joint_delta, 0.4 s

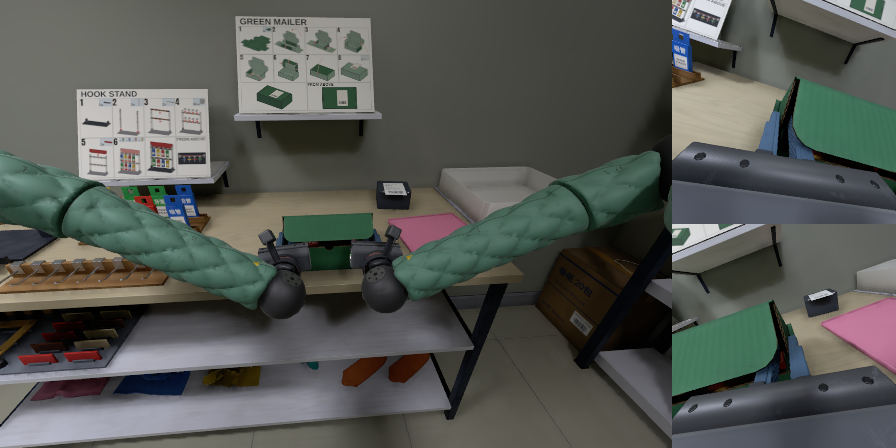R joints 109 40 -128 133 -5 -92 123, 744 -142 93, 100 -5 -2, -5 -100 -8, 14. L joints 109 31 -126 130 0 -96 125, 746 69 93, 100 4 -2, 4 -100 8, 14. Torso joints 452. Base. Head -5 29. Camera 154 -8 458, 87 -7 -49, -8 -100 0

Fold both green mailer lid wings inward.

R496521520520515514455499 L515510498520519519479499 B500500500
